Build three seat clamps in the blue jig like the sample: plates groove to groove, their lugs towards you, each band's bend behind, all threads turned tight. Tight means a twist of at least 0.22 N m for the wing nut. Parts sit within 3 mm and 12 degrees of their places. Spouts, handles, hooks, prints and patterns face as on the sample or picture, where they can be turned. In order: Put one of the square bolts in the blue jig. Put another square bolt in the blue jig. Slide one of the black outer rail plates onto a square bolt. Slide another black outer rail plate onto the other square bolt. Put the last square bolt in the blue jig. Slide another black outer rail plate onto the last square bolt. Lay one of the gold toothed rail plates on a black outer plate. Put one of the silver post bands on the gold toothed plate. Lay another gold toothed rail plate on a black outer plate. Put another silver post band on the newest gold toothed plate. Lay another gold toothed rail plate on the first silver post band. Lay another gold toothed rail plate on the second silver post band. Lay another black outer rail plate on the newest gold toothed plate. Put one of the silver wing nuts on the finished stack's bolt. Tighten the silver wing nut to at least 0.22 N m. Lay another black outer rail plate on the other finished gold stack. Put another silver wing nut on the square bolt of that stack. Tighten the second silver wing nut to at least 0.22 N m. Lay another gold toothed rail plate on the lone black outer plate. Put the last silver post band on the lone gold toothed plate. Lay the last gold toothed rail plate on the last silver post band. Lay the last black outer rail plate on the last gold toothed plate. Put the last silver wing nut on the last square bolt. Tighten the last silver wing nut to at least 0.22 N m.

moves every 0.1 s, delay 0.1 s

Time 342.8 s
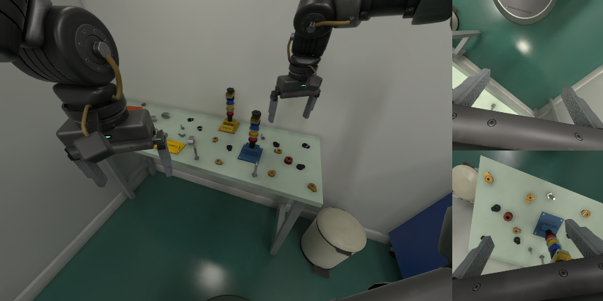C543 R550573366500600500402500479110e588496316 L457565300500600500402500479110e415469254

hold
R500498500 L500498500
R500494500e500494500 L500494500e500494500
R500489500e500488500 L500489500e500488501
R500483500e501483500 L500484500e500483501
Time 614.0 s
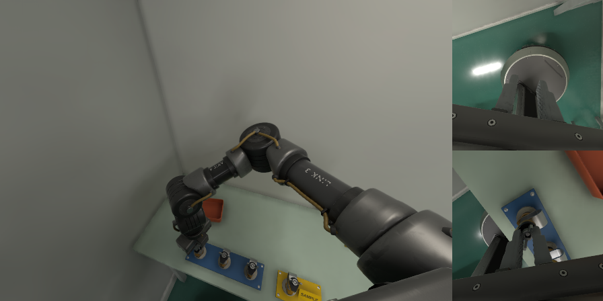C543 R475666304499600500566500575016e524572331 L430686248500600500574500567030e421636172

R501501500500555500500
R501501500500555499500e497498499
R501501500500555499500e497498499
R501501500500555500500e497498499
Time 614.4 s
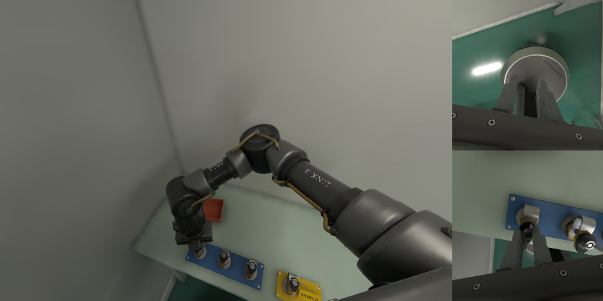C543 R475666304499600501600501500016e523572330 L430686248500600500574500567030e421636172

R501501500500556500500e500500500
R501501500499556500500e498501499
R500501500499556500500e500500500
R500502499500555499500e499503499
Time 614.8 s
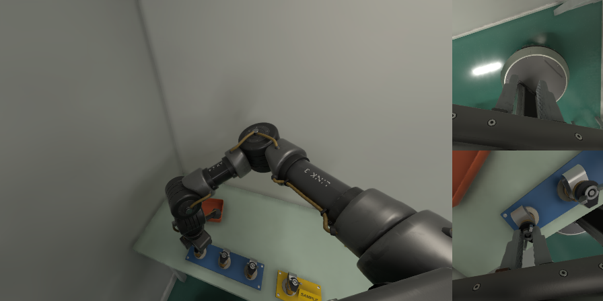C543 R475666304500600501567500426016e523571330 L430686248500600500574500567030e421636172

R500501499500555499500e498501499
R501501499500556500500
R501501500500555500500e501502500
R501501500500555500500e500499500
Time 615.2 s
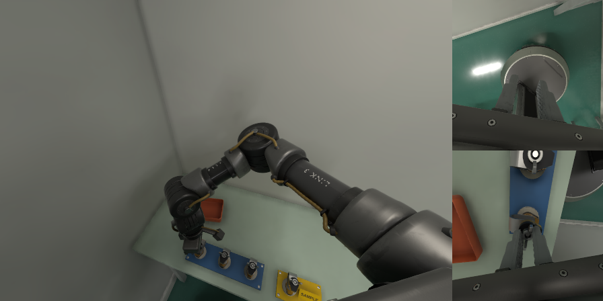C543 R475666304501600500489500401016e523572330 L430686248500600500574500567030e421636172

R500501500500551500500
R500501500500532500500
R500501500500511500500
R501501500500502500500
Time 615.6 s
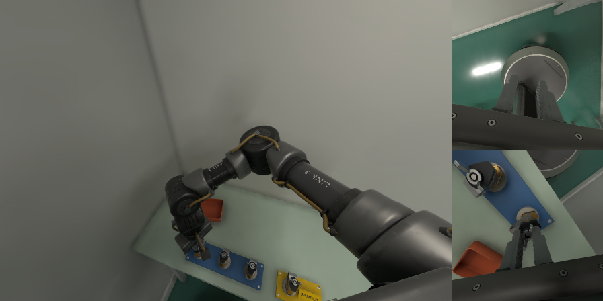C543 R475666304501600500428500430016e524574330 L430686248500600500574500567030e420636172

hold
R500501500500499500531
R500501500500496500500
R500501500500489500500
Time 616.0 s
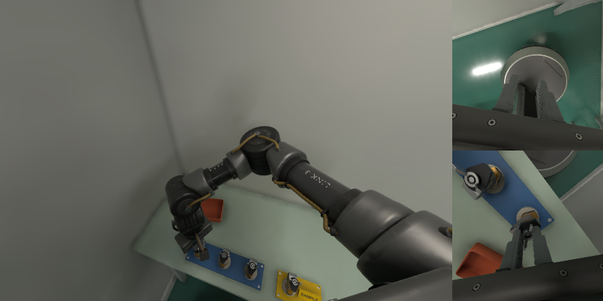C543 R475666304500600499427500431018e524574330 L430686248500600500574500567030e420636172

R500500500500470501500e496491500
R500500500500451501500
R500500500500443500500
R500500499500443500500e492484499
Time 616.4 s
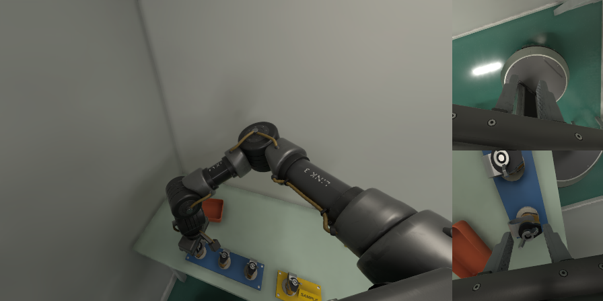C543 R475667304500600500472500404047e523571330 L430686248500600500574500567030e421636172

R500499500500441500500
R500499500500442500500
R500500500500442500500e499495500
R501500501500443500500
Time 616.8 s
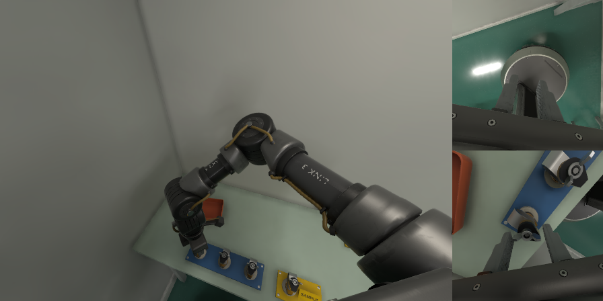C543 R475667304500600500557500418047e519565330 L430686248500600500574500567030e421636172

R500500501500442500500e500500500
R500499500500443500500
R500500499500442500500e502501501
R500500499500442501500e503504501
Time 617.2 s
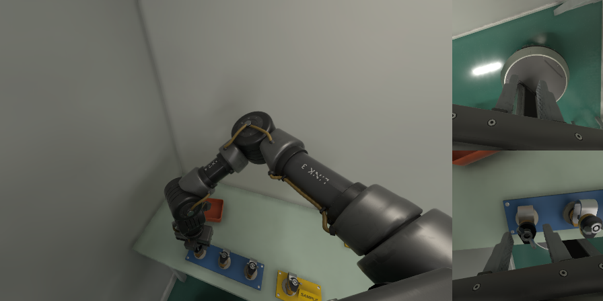C543 R475667304500600500600500491047e519564329 L430686248500600500574500567030e420636172

R500500500500442500500e503504501
R500500501500442500500
R500500500500442500500e500500500
R500499500500442500500e500500500
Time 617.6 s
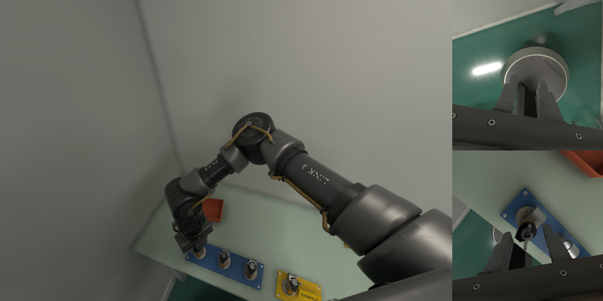C543 R475667304500600500571500571047e519564330 L430686248500600500574500567030e420636172

R500500500500442500500e500501500
R500500500500443500500e500499500 Le503500499
R501500500500442500500e500500500
R500500500500442500500e500499500
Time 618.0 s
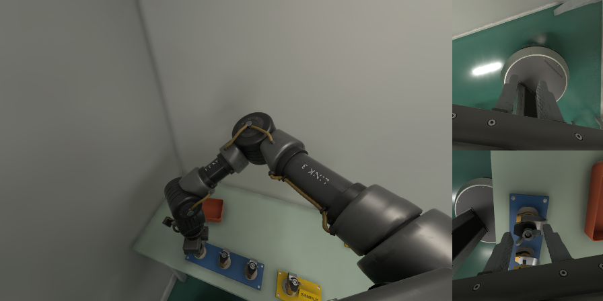C543 R475667304500600500480500598047e519564330 L430686248500600500574500567030e421636172

R500500500500442500500e500500500
R500500500500442500500e500500500
R500500500500441500500e502501501
R500500500500442500500
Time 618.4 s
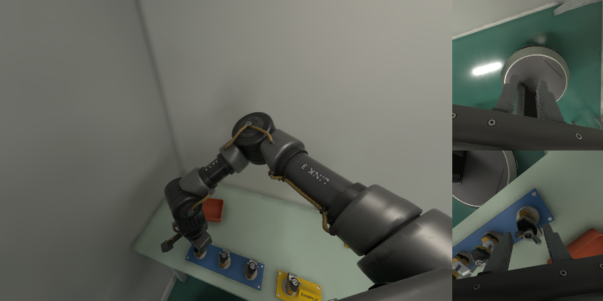C543 R475667304500600500417500555047e519564330 L430686248500600500574500567030e421636172

R500500500500443500500
R500499500500447500460
R500500500500470500460
R500501500499499500460
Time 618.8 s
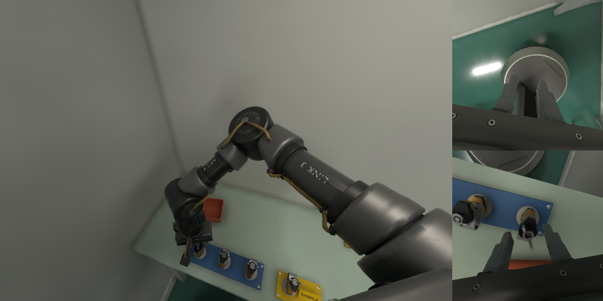C543 R475667304500600500402500480046e517560329 L430686248500600500574500567030e421636172

R500500500499528500460
R501500500500548500500
R500500500500557500500
R500500500500558500500
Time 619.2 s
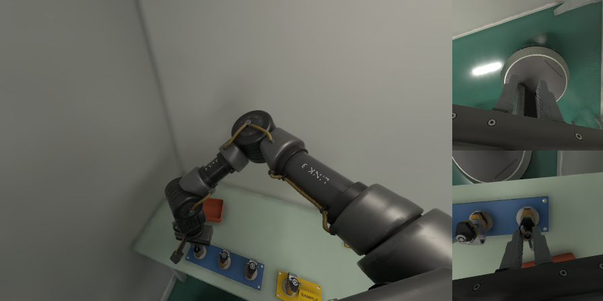C543 R475667304500600500404500528016e519563329 L430686248500600500574500567030e421636172

R500500499500558500500
R500500500500558500500
R500500500500558500500
R501500500500558500500e504510500
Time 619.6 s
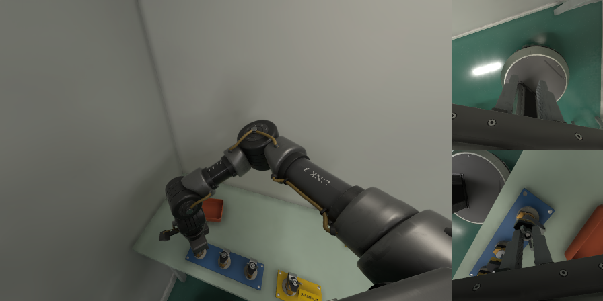C543 R475667304500600500472500596016e523571330 L430686248500600500574500567030e421636172

R501500500500558500500e501502500
R500500500500559500500
R500500500500559499500e498499499
R500500500500558500500e497498499
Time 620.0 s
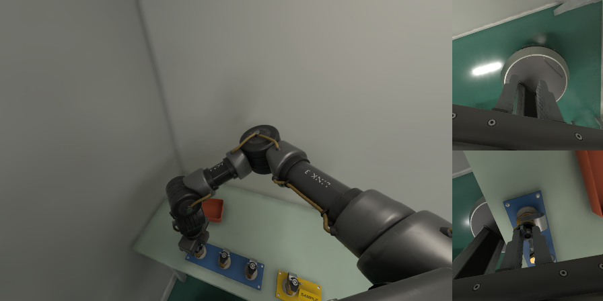C543 R475667304500600500547500588016e524573330 L430686248500600500574500567030e421636172

R500500500500559500500e498496500
R501500500500558500500
R501500500500559500500e500500500
R500500499500559500500e499498500
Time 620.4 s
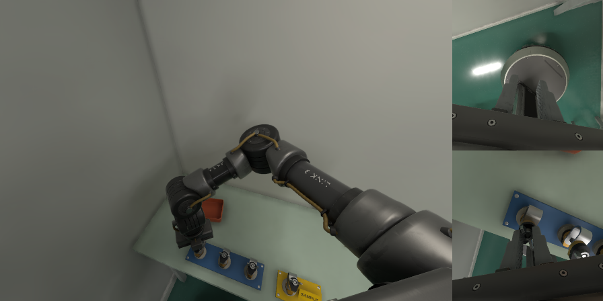C543 R475667304500600500598500519016e524573330 L430686248500600500574500567030e421636172

R500500500500558499500e497498499
R500500500500559499500e500500500
R501500500500559500500e500499500
R501500499500558500500e500500500
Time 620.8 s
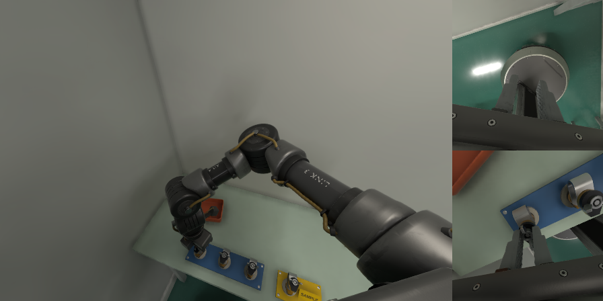C543 R475667304500600500576500436016e523572330 L430686248500600500574500567030e421636172

R500500500500558500500e500501500
R500500500500559500500e500501500
R500500500500558500500e500500500
R500500500500558500500e500499500
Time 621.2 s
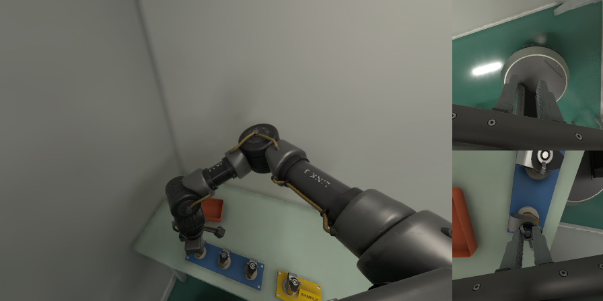C543 R475667304500600500499500400016e523572330 L430685248500600500574500567030e421636172

R500500500500559500500
R500500500500555500500e505510500
R501500500500533500500
R501500500500512500500
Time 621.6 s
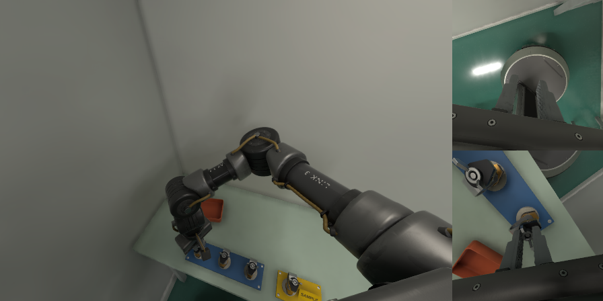C543 R475667304500600500427500432016e524575330 L430686248500600500574500567030e421636172

hold
hold
R500500500500496500531
R500499500500489500500
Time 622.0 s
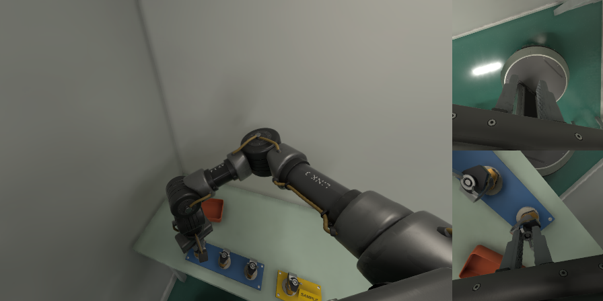C543 R475667304500600500424500435016e524575330 L430686248500600500574500567030e421636172

R500500500500470500500
R500500500500451500500e494487500
R500500500500443500500
R500500500500442500500
